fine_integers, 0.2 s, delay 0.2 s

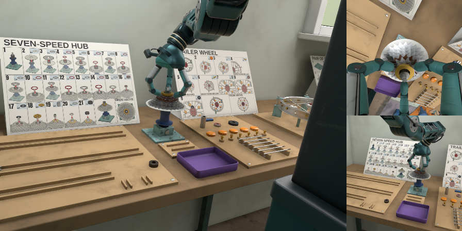R 562 -164 132, 0 0 -100, -7 -100 0, 49, tips 0 -33 137, 28 16 137, -28 16 137. Base. Camera -198 317 367, 79 -53 -32, -52 -84 11
56226,-16397,13242,31370,-1105,-36,4880,0,-3284,13729,2813,1624,13745,-2838,1638,13705,0,0,0

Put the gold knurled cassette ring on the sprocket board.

56242,-16385,13440,31035,-4718,-30,4063,0,-3034,13579,2513,1424,13595,-2488,1438,13555,-3,2,0
